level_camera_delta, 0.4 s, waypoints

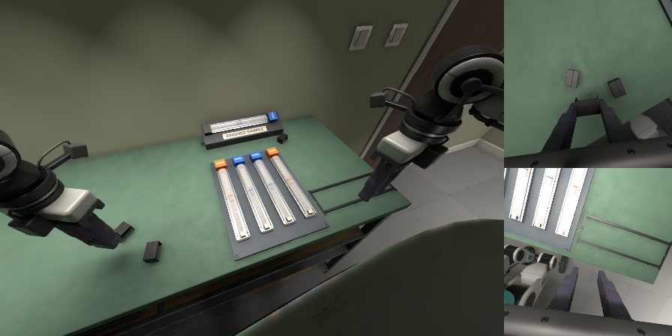R 286 345 257, 0 100 0, 87 0 49, 38. L -334 399 163, -1 100 0, 99 1 -11, 43. Base. Head -24 46. Camera 497, 0 72 70, 100 0 0

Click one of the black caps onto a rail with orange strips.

R500500500500500500500 L641500503500477499490 E500500
